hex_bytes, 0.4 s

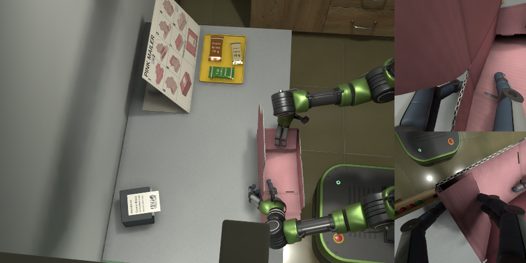R 226 1792 801, 0 94 -35, -35 -33 -88, 60, tips 0 -34 146, 12 39 146, -12 47 147. L 101 1789 596, -52 40 75, 85 35 40, 51, tips 0 75 146, 12 0 138, -12 14 127. Base. Camera 1831, -5 91 42, 100 6 0

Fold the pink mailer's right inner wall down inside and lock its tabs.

8207BC83B9967A967195B800849801800800800800800800800800800800800800903800800800800800800800800800800800800
